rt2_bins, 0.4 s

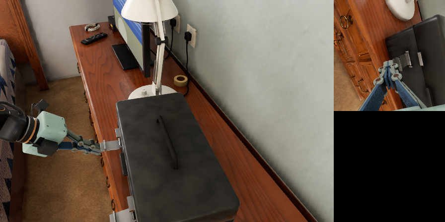R 296 660 856, 71 8 -70, 71 -7 70, 0. Camera 297 124 1421, 29 71 -64, 93 -37 2

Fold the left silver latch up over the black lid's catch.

0 135 126 156 131 145 129 255
